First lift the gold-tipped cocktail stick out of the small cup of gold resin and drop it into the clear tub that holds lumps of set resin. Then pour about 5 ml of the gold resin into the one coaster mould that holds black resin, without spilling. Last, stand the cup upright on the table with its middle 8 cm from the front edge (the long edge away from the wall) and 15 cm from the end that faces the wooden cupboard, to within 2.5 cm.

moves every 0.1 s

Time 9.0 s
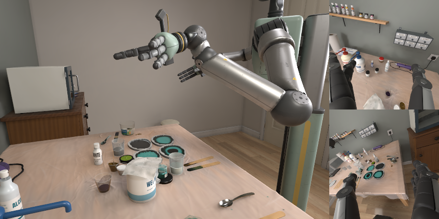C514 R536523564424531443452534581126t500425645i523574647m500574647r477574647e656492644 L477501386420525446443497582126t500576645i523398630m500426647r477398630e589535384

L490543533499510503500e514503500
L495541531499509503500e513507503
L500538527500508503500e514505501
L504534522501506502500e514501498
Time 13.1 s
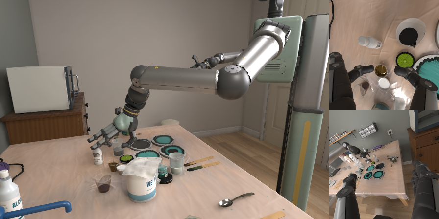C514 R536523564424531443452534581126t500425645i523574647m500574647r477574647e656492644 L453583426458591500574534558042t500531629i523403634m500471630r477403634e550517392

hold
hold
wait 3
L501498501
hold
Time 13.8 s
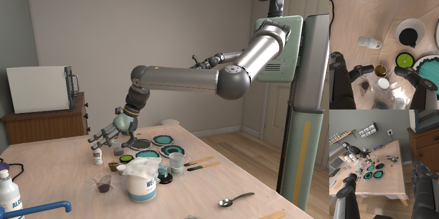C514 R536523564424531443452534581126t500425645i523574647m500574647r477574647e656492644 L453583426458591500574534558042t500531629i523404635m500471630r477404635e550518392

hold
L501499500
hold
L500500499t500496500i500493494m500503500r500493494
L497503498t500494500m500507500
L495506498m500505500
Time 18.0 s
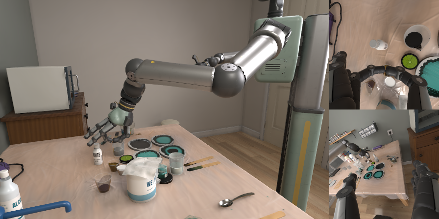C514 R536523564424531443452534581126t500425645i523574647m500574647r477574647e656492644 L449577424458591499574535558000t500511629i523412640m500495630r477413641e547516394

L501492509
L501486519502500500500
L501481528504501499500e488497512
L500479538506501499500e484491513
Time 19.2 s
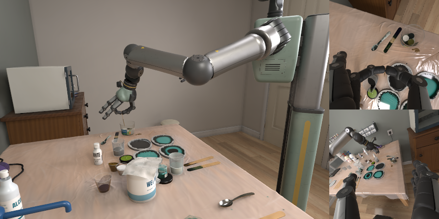C514 R536523564424531443452534581126t500425645i523574647m500574647r477574647e656492644 L448563478464591523577514562000t500511629i523412640m500495630r477413641e529509415

L500500548507500499500
L501502546507500498500
L500503545507501498500
L500505544507501499500
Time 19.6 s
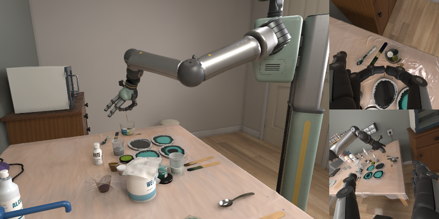C514 R536523564424531443452534581126t500425645i523574647m500574647r477574647e656492644 L447565499467589533578506563000t500511629i523412640m500495630r477413641e525512427

L500507542506501499500
L501512535505500499500
L501517526504500499500
L501519515
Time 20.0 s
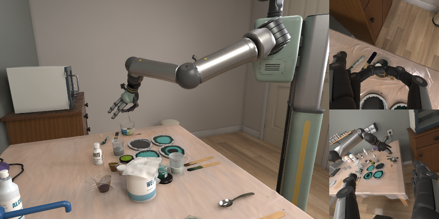C514 R536523564424531443452534581126t500425645i523574647m500574647r477574647e656492644 L447571514469587538578500562000t500511629i523412640m500495630r477413641e524515437

L501517506
L501510500501500501500
L501503499
hold
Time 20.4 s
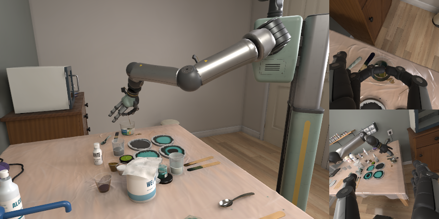C514 R536523564424531443452534581126t500425645i523574647m500574647r477574647e656492644 L447575515469586539578500562000t500511629i523412640m500495630r477413641e525518438

L501499499
hold
hold
Lt500498500m500503499
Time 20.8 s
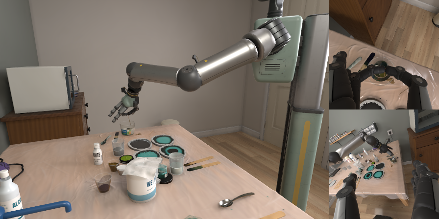C514 R536523564424531443452534581126t500425645i523574647m500574647r477574647e656492644 L447575514469586539578500562000t500511629i523412640m500495630r477413641e525518438

Lt500505506i500498498m500497505r500498498
Lt500527518i500493495m500471518r500492495
Lt500550518i500488491m500450519r500487491
Lt500557510i500488491m500441510r500487491
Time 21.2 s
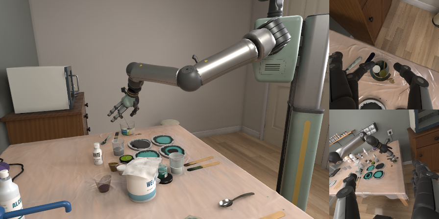C514 R536523564424531443452534581126t500425645i523574647m500574647r477574647e656492644 L447575514469586539578500562064t500541648i523404634m500460650r477403634e525518438

Lt500541501i500491493m500459500r500492493
Lm500477496
Lt500511497m500489497r500497497
Lt500506498r500497497
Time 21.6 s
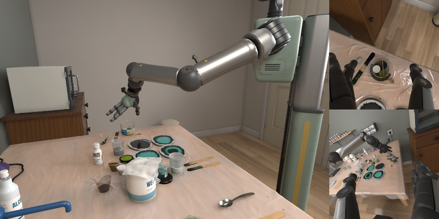C514 R536523564424531443452534581126t500425645i523574647m500574647r477574647e656492644 L447575514469586539578500562126t500573646i523397629m500428647r477400632e525518438

L501498498t500501498m500500499r500497497
L501494493t500496499m500506499
L502490486499500500500t500492500m500509500
L503491473t500491500m500510500
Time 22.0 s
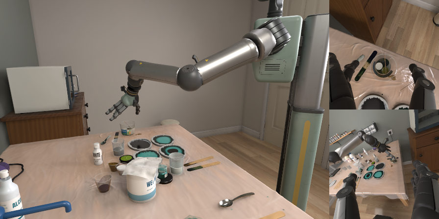C514 R536523564424531443452534581126t500425645i523574647m500574647r477574647e656492644 L447573510468587539578501562117t500568645i523397629m500435647r477401632e526517435

L503493460498501500500t500490500m500510500
L503496450t500491500m500511500
L504498448499500500500t500493499m500511500
L504499446498500500500t500494499m500511500
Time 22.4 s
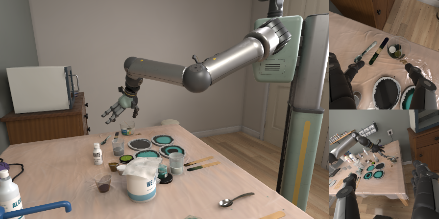C514 R536523564424531443452534581126t500425645i523574647m500574647r477574647e656492644 L449572488469588536578502562094t500559645i523397629m500447647r477401632e529516421

L504499447498501500500t500494499m500510500
L504499447498501500500t500493500m500505500
L503499446498500500500t500492500m500504500
L504499446498500500500t500491500
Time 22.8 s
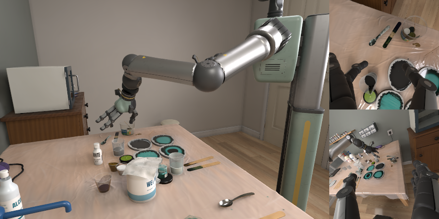C514 R536523564424531443452534581126t500425645i523574647m500574647r477574647e656492644 L450571465469589534579504561079t500551645i523397629m500455647r477401632e536514406

L504500447t500500501i500501501m500506500r500497497
L504500447498501500500t500502500m500501500r500496497
L504499447t500499500
L504499447498500501500t500495499
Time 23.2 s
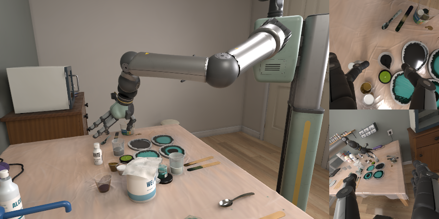C514 R536523564424531443452534581126t500425645i523574647m500574647r477574647e656492644 L452572441469589532579506561076t500550645i523398630m500457647r477399630e542509395

L504501448498500501500t500497500m500503500r500499499
L504505452498500500500t500496500i500503502m500507500r500503503
L503510455498500500500i500500499m500499500r500499499
L503518465r500499499
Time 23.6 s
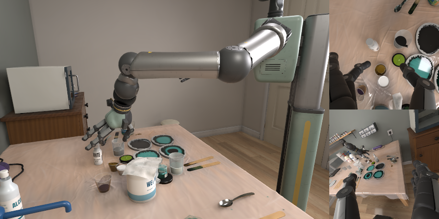C514 R536523564424531443452534581126t500425645i523574647m500574647r477574647e656492644 L453575420468590530579508560070t500546645i523400631m500459647r477399630e548505388

L503523475499500500500i500497498
L502521487i500499499
L501515496499500500500i500499500
L501507500
